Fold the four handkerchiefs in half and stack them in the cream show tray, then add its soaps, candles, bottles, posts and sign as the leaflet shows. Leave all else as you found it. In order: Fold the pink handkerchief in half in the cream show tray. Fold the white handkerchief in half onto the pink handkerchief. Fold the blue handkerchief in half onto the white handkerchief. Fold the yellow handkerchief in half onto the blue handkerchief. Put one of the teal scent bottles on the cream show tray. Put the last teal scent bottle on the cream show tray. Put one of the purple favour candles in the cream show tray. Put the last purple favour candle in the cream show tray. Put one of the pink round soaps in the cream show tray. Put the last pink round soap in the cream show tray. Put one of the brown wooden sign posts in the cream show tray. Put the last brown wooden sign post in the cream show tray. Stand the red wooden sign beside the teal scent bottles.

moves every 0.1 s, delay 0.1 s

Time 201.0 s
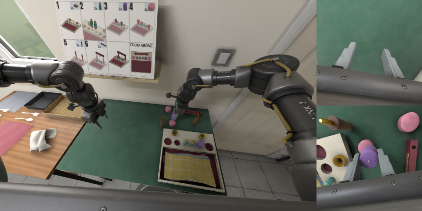C549 R526646354480598503515500599035e590551327 L423629331500600500515500599055e371537310 E503549

R509499470
R506499470
R503499471
R501500471e506497498
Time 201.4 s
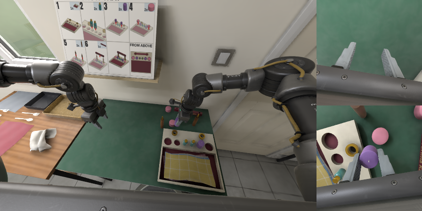C549 R529645341480598503515500599035e597552325 L423629331500600500515500599055e371537310 E503549

R499501471
R498501472
R498502473
R498501476
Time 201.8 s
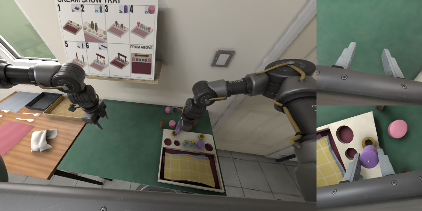C549 R528647329480598503515500599035e598553325 L423631331500600500515500599055e371538310 E503549

R498502477
R498504478
R498507480
R498509486
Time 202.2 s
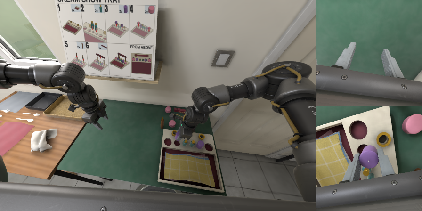C549 R528649320480598503515500599035e597556325 L423630331500600500515500599055e371538310 E503549

R499510491
R499510495
R500509497
R500505499
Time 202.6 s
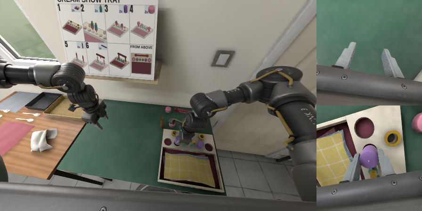C549 R527654317480598503515500599035e596560325 L423630331500600500515500599055e371538310 E503549

hold
R500500500
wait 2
R500500500
R500501500
R500502500
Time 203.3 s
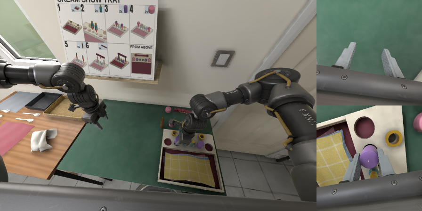C549 R527654317480598503515500599035e596561325 L423630331500600500515500599055e371538310 E503549

R500503500e499499501
R500504500
R499504500
R500504500
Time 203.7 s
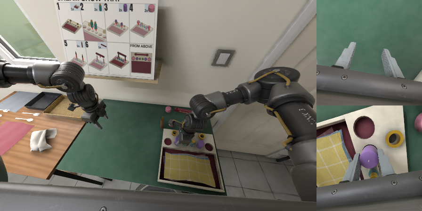C549 R527655318480598503515500599035e595560325 L423629331500600500515500599055e371538310 E503549

R500504500
hold
hold
hold
R500502500
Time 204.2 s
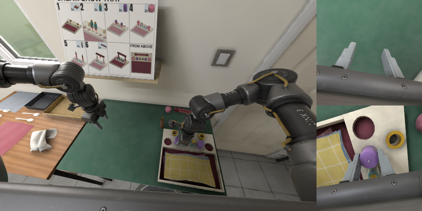C549 R527656318480598503515500599035e595561325 L423630331500600500515500599055e371538310 E503549

R501505500
R501506499
R500505500
R500503500
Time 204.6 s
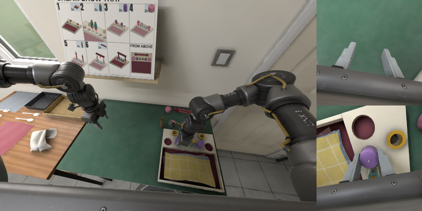C549 R527658318480598503515500599035e595563325 L423630331500600500515500599055e371538310 E503549

hold
hold
R500502500
R500501500500500500524
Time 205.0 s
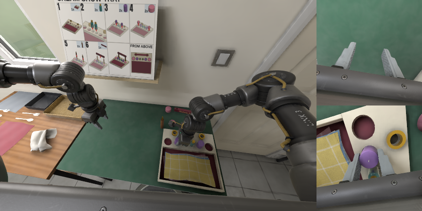C549 R527658318480598503515500599035e595563325 L423630331500600500515500599055e371538310 E503549

R500500500
hold
hold
hold
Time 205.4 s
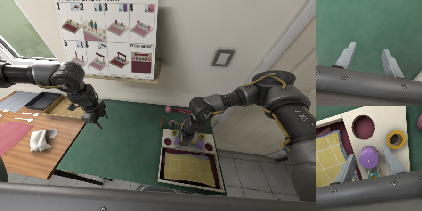C549 R527658318480598503515500599059e595563325 L423630331500600500515500599055e371538310 E503549

R500500500
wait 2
R501493500
R502486500
R502480500
R501479501
